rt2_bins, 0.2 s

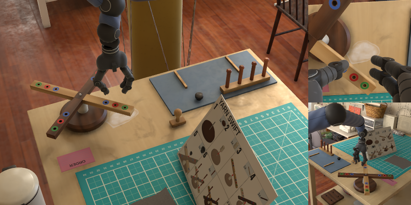R 833 -298 1053, -2 0 -100, -13 99 1, 45, tips 0 -34 177, 15 33 178, -15 33 179. Base. Camera 2104 -316 2163, -72 9 -69, 15 99 -2

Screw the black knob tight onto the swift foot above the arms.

0 125 150 127 128 128 156 180 128 128 128 128 128 128 128 128 128 128 128 128
